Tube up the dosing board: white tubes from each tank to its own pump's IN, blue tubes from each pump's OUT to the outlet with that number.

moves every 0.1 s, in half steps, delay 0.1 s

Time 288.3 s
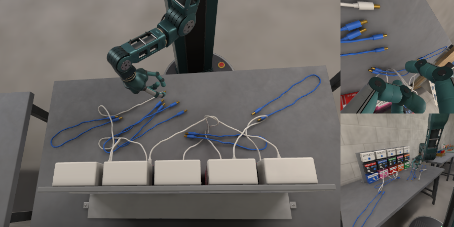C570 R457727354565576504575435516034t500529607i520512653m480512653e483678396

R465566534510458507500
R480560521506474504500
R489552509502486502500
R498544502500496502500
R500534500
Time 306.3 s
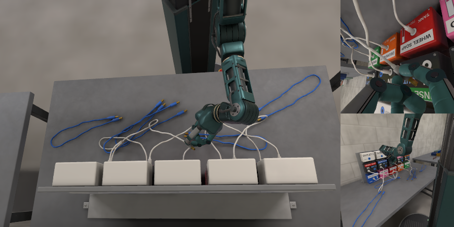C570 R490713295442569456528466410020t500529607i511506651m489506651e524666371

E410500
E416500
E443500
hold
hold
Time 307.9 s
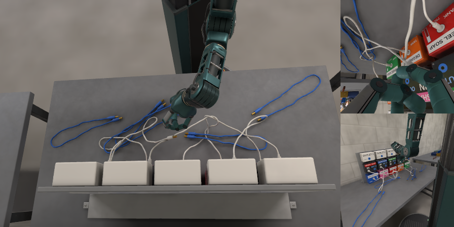C570 R470714312453579461510460409013t500529607i506504649m494504648e518669381

R421524572495508474500
R425532572493506475500t500500499
R431538571493504475500
R435548571491500473500t500500501
R437554571487496475500t500500502
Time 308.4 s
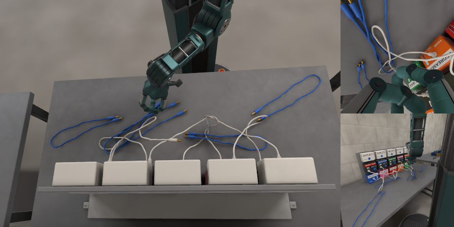C570 R451722331471586458495455411013t500529605i506504649m494504648e513669386

R438564568486494477500
R442568566484494479500
R453566557484494483500t500500498
R464560546487494491500t500499497
R477550532489494495500
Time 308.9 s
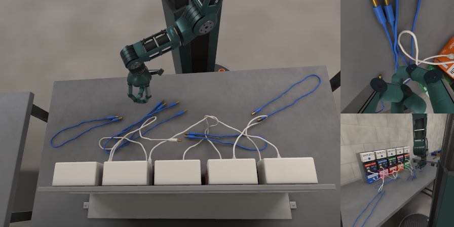C570 R437738347491583445490444418013t500529605i506504649m494504648e502667388

R484540524494494499500
R488530519496496498500
R491522513498496500500t500501501
R497512508
Rt500501502
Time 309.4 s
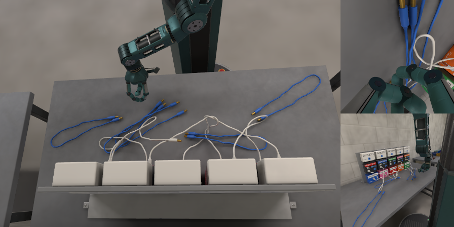C570 R434747352495580440493440420012t500529605i506504649m494504648e495665389

Rt500500502
Rt500500501
Rt500499498i509505504m491505505
Rt500499497i511506503m489507504
Ri510506503m489506503
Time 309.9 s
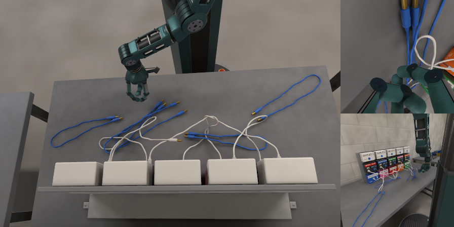C570 R434747352495580440493440420021t500529604i512507651m488507651e495665389

Ri508505501m492505501
hold
Rt500501501
hold
Rt500501502
Rt500500502
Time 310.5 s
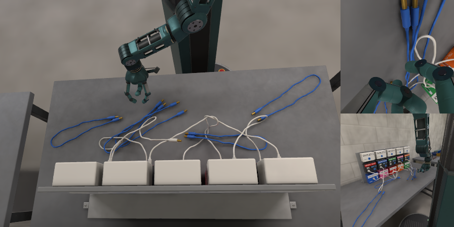C570 R434747352495580440493440420034t500529606i520512652m480512652e495665389

Rt500500502
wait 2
R506484481498488496500
R516466462497472492500
R527446445497458492500
R536438436495448490500
R541428426493442493500
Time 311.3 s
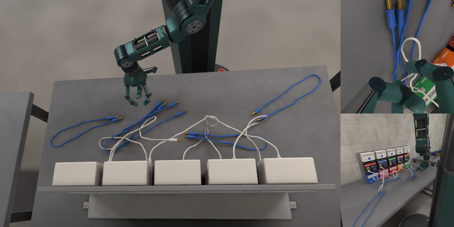C570 R438741346508579440504439421034t500529607i520512652m480512652e493665387

R544424419493436495500
R548424417494434497500
R550426417494434499500
R554432416496434500500
R556438418498434504500
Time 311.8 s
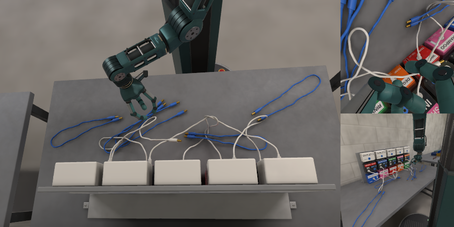C570 R450722325543576451543435437034t500529607i520512652m480512652e490661377

R557446422499440506500
R553456428499446508500
R548466437499454508500
R541472448499462508500
R534478458499470506500
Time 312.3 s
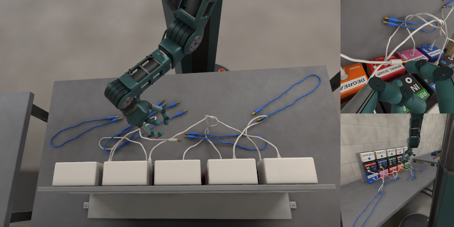C570 R465709307557579477572438468034t500529607i520512652m480512652e490656362

R525482469498476504500
R514490483500488502500
R503496494500496502500
hold
hold
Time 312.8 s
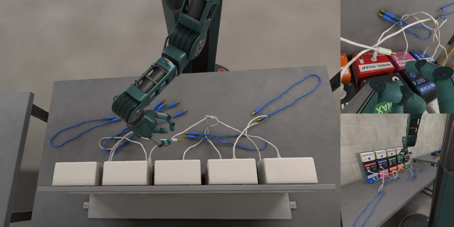C570 R470705300557581487579442481034t500529607i520512652m480512652e491653357

R498516504489500495500
R497532506479498492500
R495542511473498491500
R493540509473498493500
R493540509473498493500
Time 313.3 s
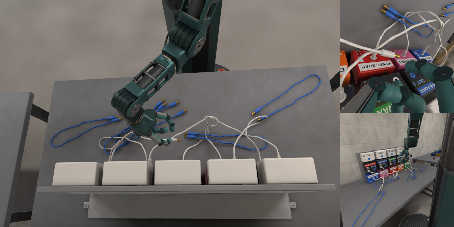C570 R470711301561576478576436490034t500529607i520512652m480512652e491656361

R495538507475498492500
R496526504483498496500
hold
hold
hold
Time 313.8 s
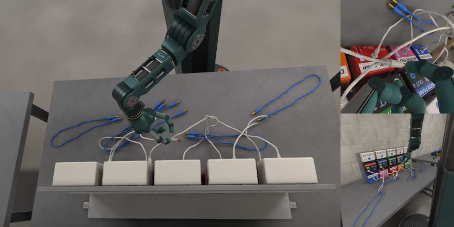C570 R468718302565569467573432502034t500529607i520512652m480512652e491658367

R502510496498500498500
R503520494497498494500
R505524491497496492500
R503524490497496494500
R503524490497496494500
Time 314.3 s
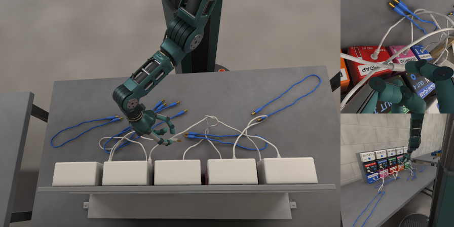C570 R469722301568566467570429505034t500529607i520512652m480512652e489656364

R505524491497498494500
R504514496
hold
hold
hold
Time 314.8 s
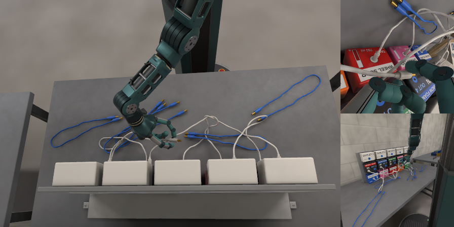C570 R470725299571563467568427507034t500529607i520512652m480512652e486654362

R496500502
R494500505500502502500
hold
R500500504
hold
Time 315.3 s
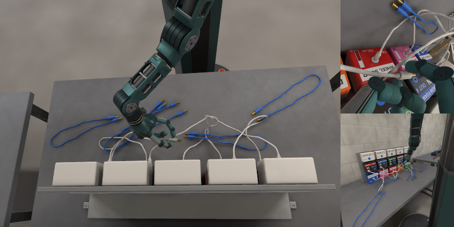C570 R469725300570564467569428506034t500529607i520512652m480512652e487655363

hold
Ri491495500m509495500
Ri482490495m518490495
Ri482489493m519489493
Ri481489490m519489490
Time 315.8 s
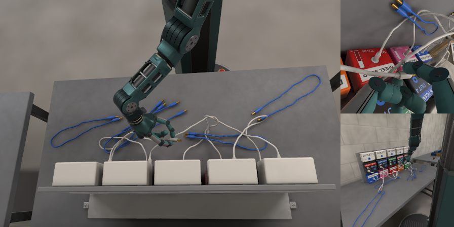C570 R469725300570564467569428506022t500529607i513507652m487507652e487655363

Ri479488487m522487486
hold
hold
Ri479488487
hold
hold
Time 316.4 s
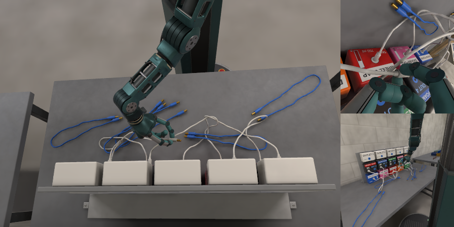C570 R469725300570564467569428506021t500529607i512507652m489507652e487655363

R496484504500498500500
R493468509
R495458515502504500500
R502458516506512501500
R506460516512522503500
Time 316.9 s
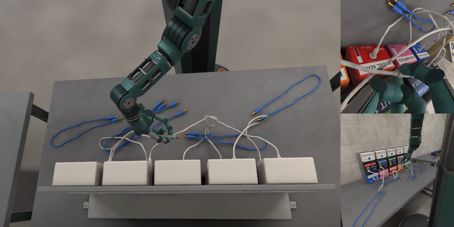C570 R468718303568565466569428502021t500529607i512507652m489507652e490658367

R511464513519532504500
R519470510521544506500
R525476508521552508500
R527484505521556508500
R528490501519558510500
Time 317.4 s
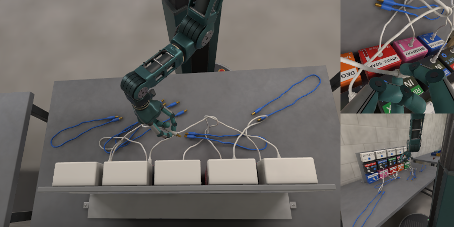C570 R472711305548575455567436463021t500529607i512507652m489507652e501664373

R530496499515560513500
R530500497510558515500
R532502495506556518500
R533504491504554518500
R533508489500550520500
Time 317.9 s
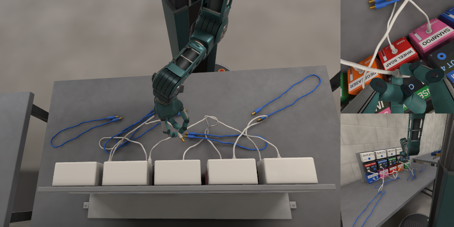C570 R479711304514583447549447430021t500529607i512507652m489507652e511667378

R533510487498546520500
R532514483494542521500
R532516475492538521500
R529522467490532521500
R526524461490526519500
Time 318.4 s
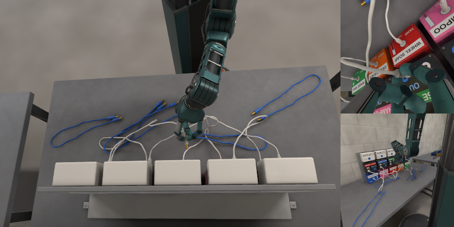C570 R486714299477580445529451417021t500529607i512507652m489507652e518669380

R522524460491518513500
R516520460495510507500
R509518465
R503512474
R500506484500498498500
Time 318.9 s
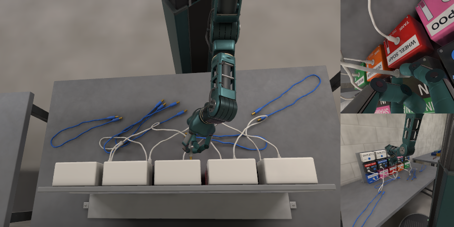C570 R490720289464575444523449417021t500529607i512507652m489507652e520667372

hold
hold
hold
R504498496502500500500
R505496489504502500500
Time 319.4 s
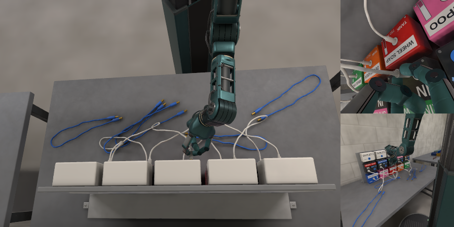C570 R490720288465576444524450417021t500529607i512507652m489507652e520666371

R503496486
R501500490
R499500492
R501500492
R501500490
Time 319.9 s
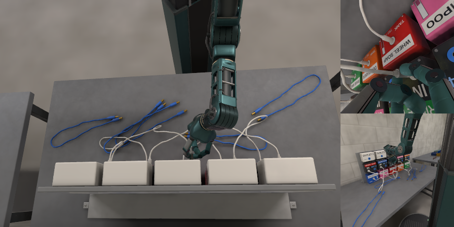C570 R490720285465576446523451416021t500529607i512507652m489507652e520665368

R501500490
hold
hold
hold
hold
R499500494
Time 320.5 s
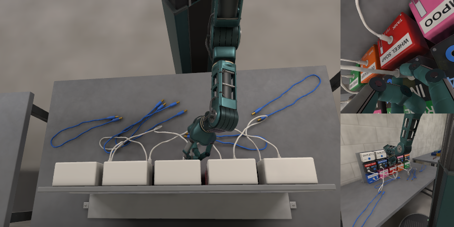C570 R490720284465576446523451416021t500529607i512507652m489507652e520665366

R501500486
R500498482
R500500484
R501500490
hold
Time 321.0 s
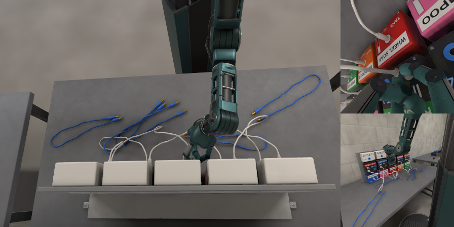C570 R490720281465577446523451416020t500529607i511506652m489506652e520663363

hold
Ri498499497m503498496
Ri512507499m488507498
Ri512507498
Ri513508499m488507498
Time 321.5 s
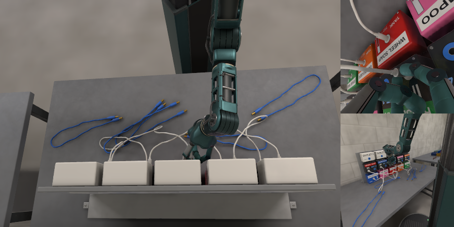C570 R490720281465576446523451416027t500529607i516509651m485509650e520663363

Ri504502502m494503502
Rt500500499i499499502m500500502
Rm502499503
Rm503498501
Rt500500501m502499501
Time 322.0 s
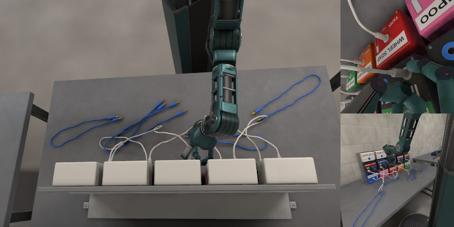C570 R490720280465576446523451416037t500529606i522513652m478513652e520663363

hold
hold
R499502510
R498504522
R497506528
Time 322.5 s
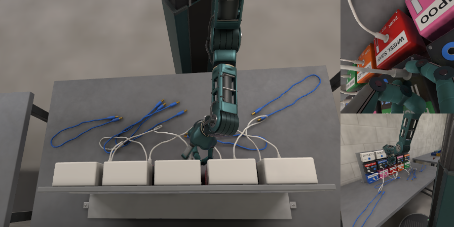C570 R490720281465576446523451416035t500529607i521512652m479512653e520663363

R496506524
R497504514
hold
R500500500
hold
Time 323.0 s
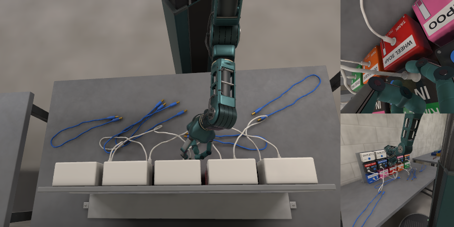C570 R490721286465576446523451416035t500529607i521512652m479512653e520665368

Ri491495501m508495500
Ri479488490m522487489
Ri476486486m524486486
Ri479488484m521488484
Ri481489485m518489485
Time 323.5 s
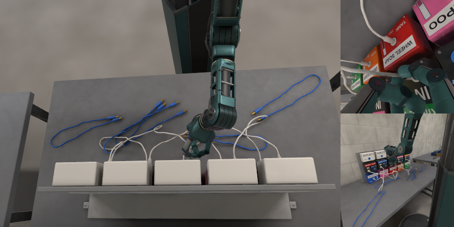C570 R490721286465576446523451416017t500529607i509505648m491505648e520665368

hold
hold
hold
hold
hold
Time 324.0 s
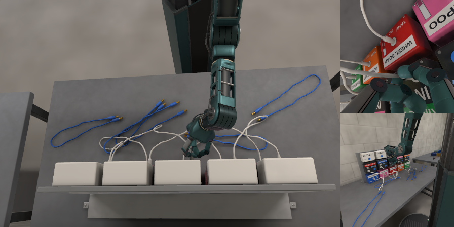C570 R490721286465576446523451416016t500529607i509505648m491505648e520665368

R501500490
R502500478
R501500472
R501498468i479488483m520489485
R502496460i479488482m521488482
